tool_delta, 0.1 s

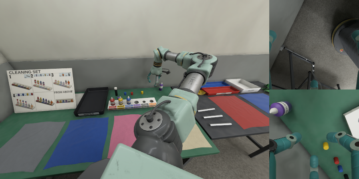R 165 391 654, -1 100 9, -82 4 -57, 54, tips 0 -35 147, 30 17 146, -30 17 147. L -586 279 -217, 0 100 0, 36 0 93, 142, tips 0 82 147, 71 -41 147, -71 -41 147. Base. Head -69 35. Camera 518, 0 58 81, 100 0 0

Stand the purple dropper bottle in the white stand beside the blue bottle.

R501450506502497500499t500500500i500500500m500500500 L500500500 B500500500 E500500
